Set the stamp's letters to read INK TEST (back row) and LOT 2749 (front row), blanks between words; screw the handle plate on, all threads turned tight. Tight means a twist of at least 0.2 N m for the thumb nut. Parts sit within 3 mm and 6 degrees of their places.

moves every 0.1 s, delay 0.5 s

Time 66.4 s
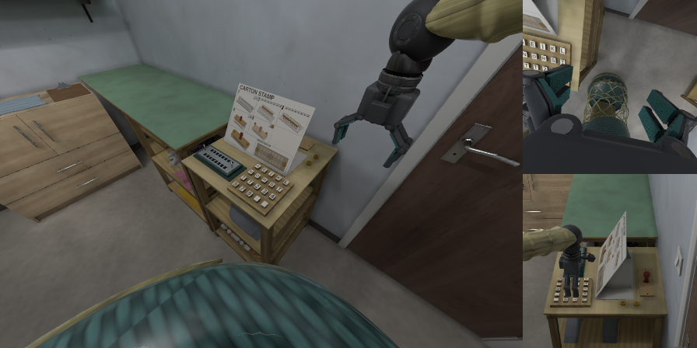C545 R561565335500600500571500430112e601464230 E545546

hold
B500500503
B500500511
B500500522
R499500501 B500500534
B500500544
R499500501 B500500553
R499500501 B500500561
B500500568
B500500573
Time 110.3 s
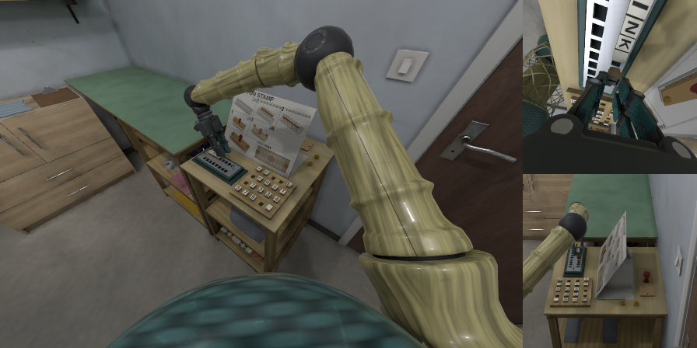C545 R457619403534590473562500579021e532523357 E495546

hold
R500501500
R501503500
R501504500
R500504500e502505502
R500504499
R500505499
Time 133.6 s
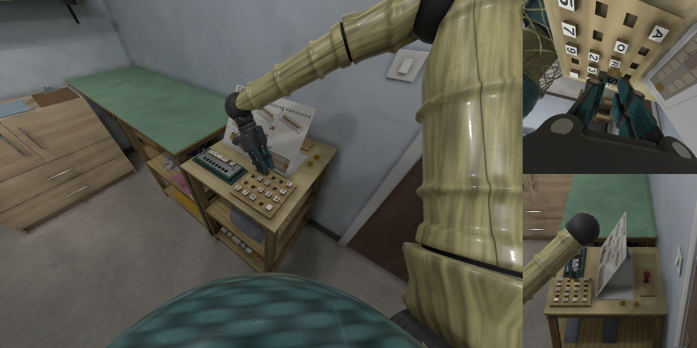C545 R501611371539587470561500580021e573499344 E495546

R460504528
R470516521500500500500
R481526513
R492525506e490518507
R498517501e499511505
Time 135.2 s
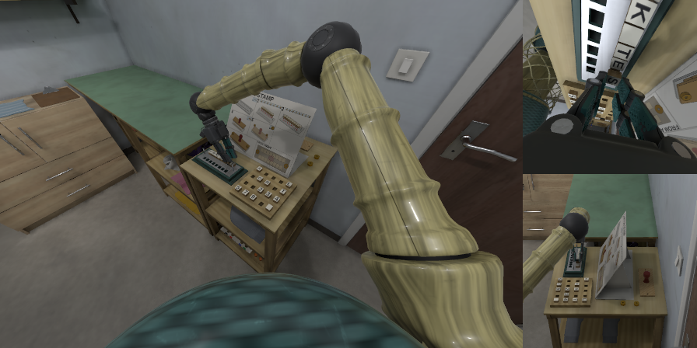C545 R465621398538587470561501579021e535521357 E495546

R500505500
R500505499
R500504499
hold
R500502500
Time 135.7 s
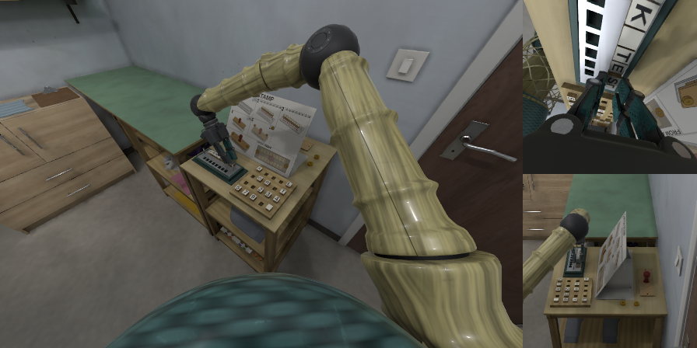C545 R465623398538587469561501579021e535522357 E495546

hold
hold
R500500500
hold
hold
hold
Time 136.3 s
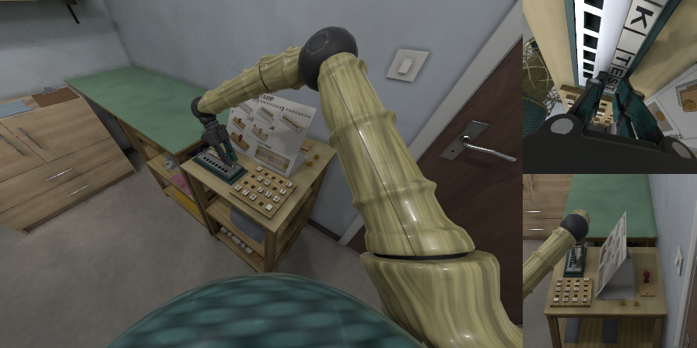C545 R465625398538587470561501579021e534523358 E495546

R500500500500500500510
R500500500500500500508
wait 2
R500498500
R500494500
R500485498
R501473496501500501500
R505469491504500504500e521474490
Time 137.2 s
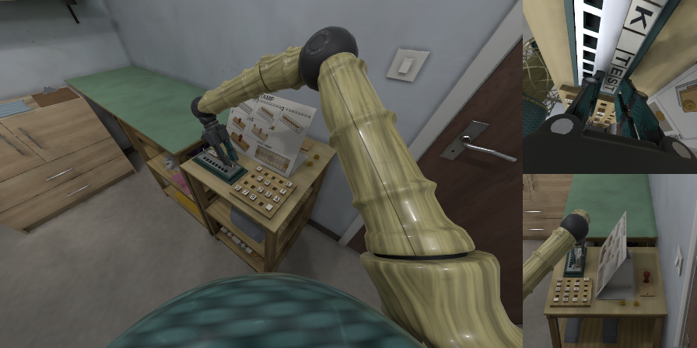C545 R465625398538587470561501579029e534523358 E495546

R511478481507500509500e539469489
R516490473509500513500e550468486
R517496469510500514500e553470484
R516499468510500514500e552475483
R516500469510500514500e550477482
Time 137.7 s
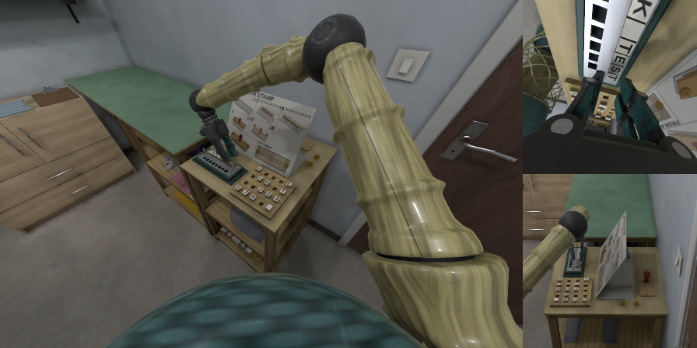C545 R466615396536589472561500579029e539515355 E495546

R517500469510500514500e548480481
R517499469510500514500e547481479
R517499469510500514500e545483477
R517499469510500514500e542483475
R517500469510500514500e537483473
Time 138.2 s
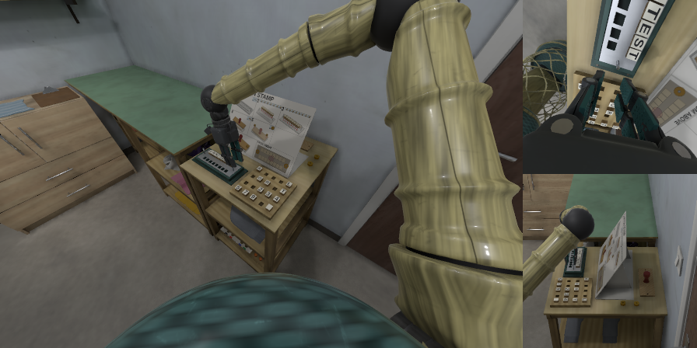C545 R473613381515598489561500579029e560502348 E495546

R517500470510500514500e533482471
R515504471509500513500e524484474
R512513476507500510500e510488483
R508521483505499507500e499494494
R504519492e495501503
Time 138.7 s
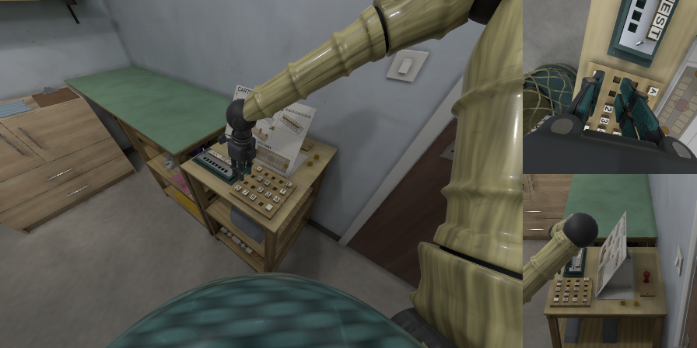C545 R482613364489599509561500579029e584491335 E495546

R501513498
R500506500
hold
hold
R500502501
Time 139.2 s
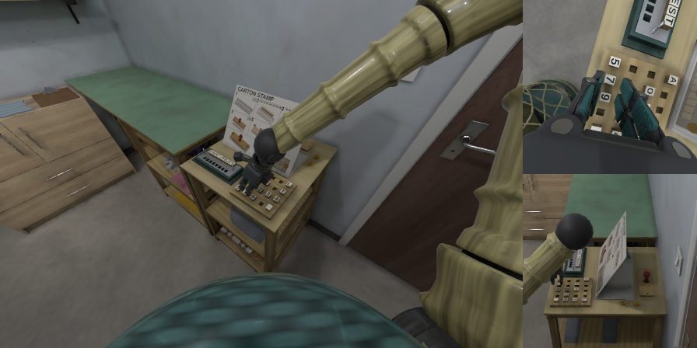C545 R489619352470593522560500580029e593484324 E495546

R500506501
R500510501
R500513500
R500511500501501500500
R500508500
hold
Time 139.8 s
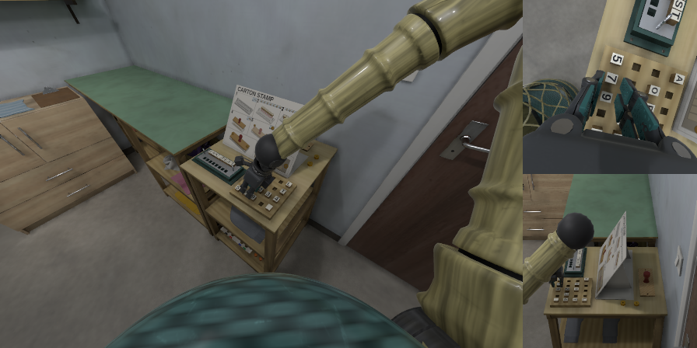C545 R489622352470593522560500580029e592485326 E495546

hold
hold
R500500500500500500485
hold
hold
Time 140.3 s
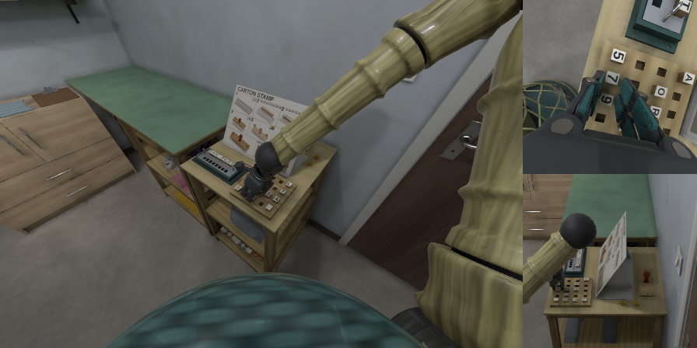C545 R489627352470593523561500579029e589488330 E495546

hold
R499499500
R499498500
R500493500500500500490
R500486499
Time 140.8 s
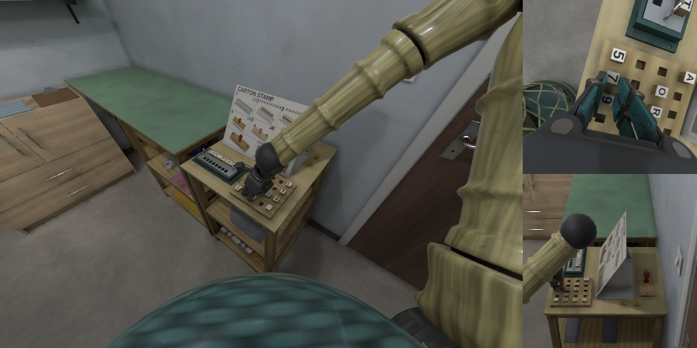C545 R489627352470593523561500579021e589488330 E495546

R499476500e508488484
R497465503e513487480
R490466512e509492488
R478478525e495502505
R469492535e482511518
R466499539e477514523
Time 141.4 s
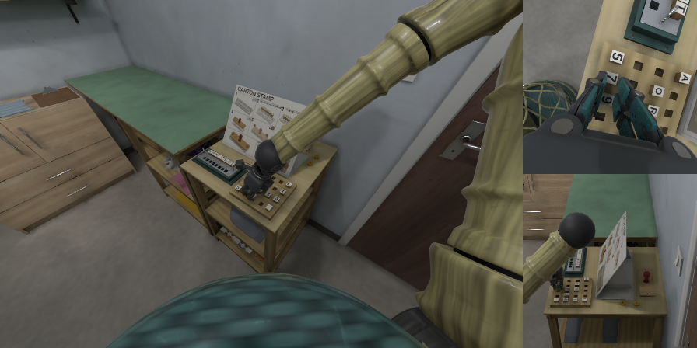C545 R489624352470593523561500579021e590485328 E495546

R467499539e476515524
R467499538e475515523
R467501539e475516522
R467502538500501501500e475518521
R474509532e476517519
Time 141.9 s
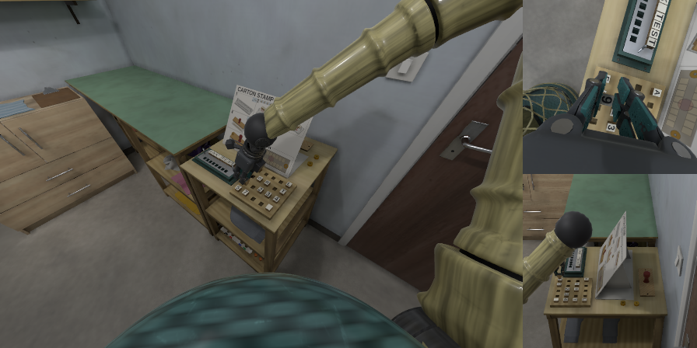C545 R481611362471593522561500579021e590484326 E495546

R482520521e478515516
R491525511e482511511
R497520504e489507506
R500512500e495503503
hold
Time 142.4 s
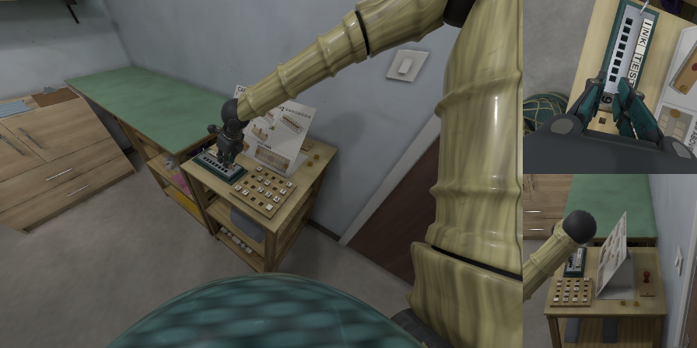C545 R463611383471593522561501579021e577494339 E495546

hold
hold
R500501499
R500503500
R500504500
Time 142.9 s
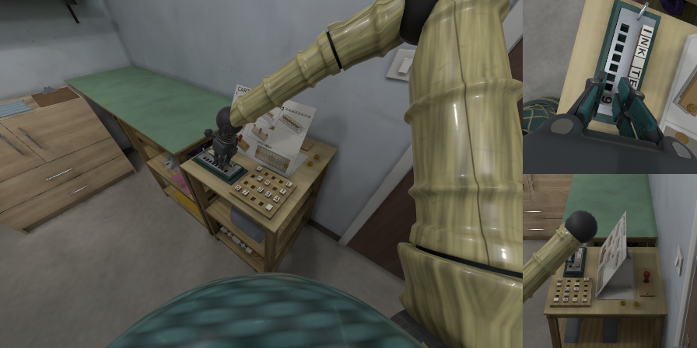C545 R458621389470593522561501579021e569499345 E495546

R500504500
R500505499501500500500
R500505499
R500504500
R500505500
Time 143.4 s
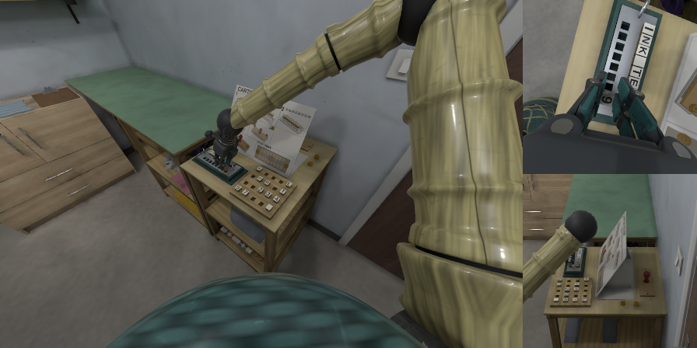C545 R458622389470593522562501579021e568499345 E495546

R500505500
R500505500
R500503500
hold
hold
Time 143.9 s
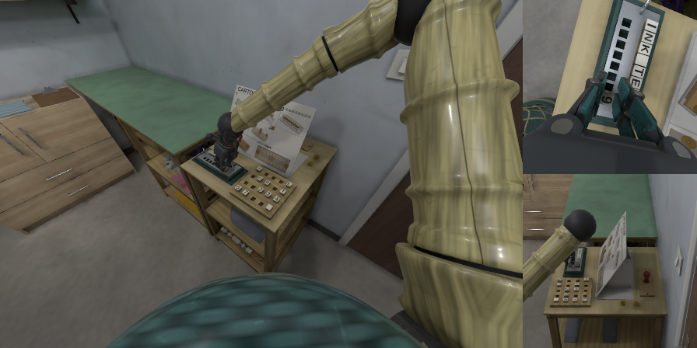C545 R458625389470593523562500579021e567499345 E495546

R500500500
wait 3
R500500500500500500510
R500500500500500500508
hold
hold
R499498500
R499493499
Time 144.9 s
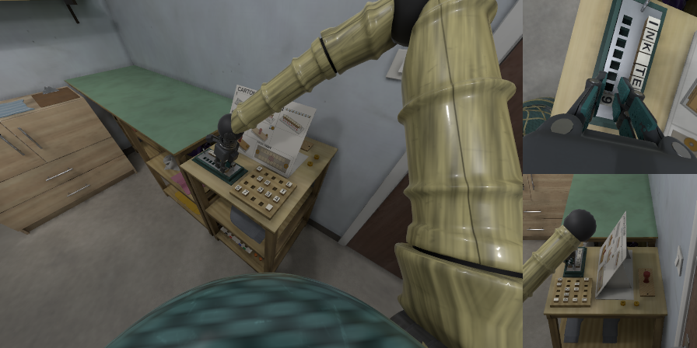C545 R458626389470593523562500579021e566500346 E495546

R501485499
R503472499499500499500
R511467496498500497500e522493492
R528476490494500492500e529497493
R543489486491500489500e530499493
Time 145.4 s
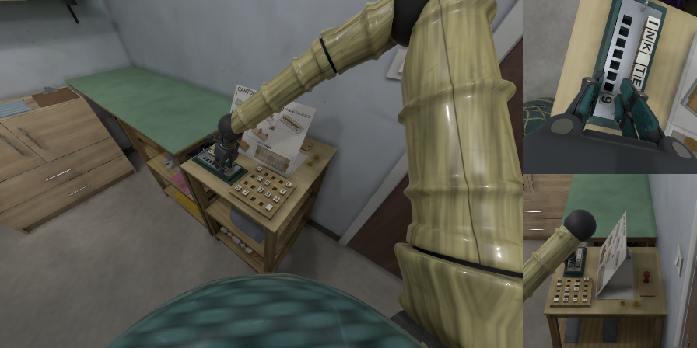C545 R458626389470593523562500579029e566500346 E495546

R549496484490500487500e527500493
R551499482489500486500e524499493
R551500482489499486500e520499493
R551501483489499486500e518499493
R551501482489500485500e516499493
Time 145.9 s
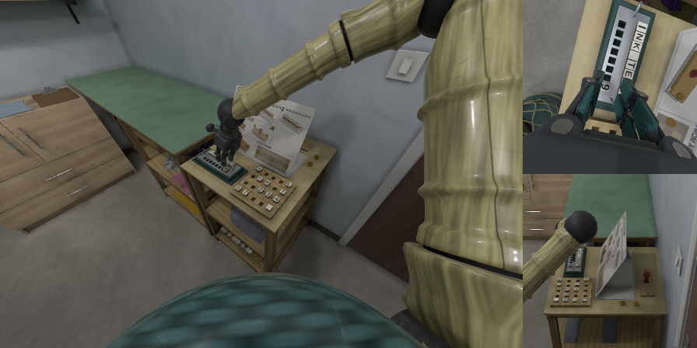C545 R464614387476595519562500579029e575496342 E495546

R551500482489500485500e513497493
R551500482489500485500e512497493
R551501482489500485500e511497493
R551501483489500485500e510497493
R547504484490500487500e507499496
